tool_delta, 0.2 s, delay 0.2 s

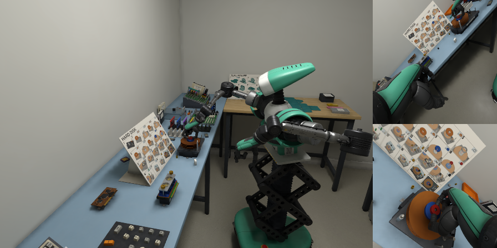R 11 672 1421, 1 100 -1, -99 1 11, 12, tips 16 28 107, 17 65 108, 7 45 63, -10 42 56, -22 42 51. L 244 541 903, 1 100 0, 87 -1 -49, 38, tips 15 -10 125, 15 -83 126, 6 -43 74, -10 -40 66, -22 -39 59. Base. Camera 762, -1 37 93, 100 2 0

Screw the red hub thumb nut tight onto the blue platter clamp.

R502499499499500605488t502505498i501492497m500500500r500500500l500500500 L499501500500500500501t500500500i500500500m500500500r500500500l500500500 B500500500
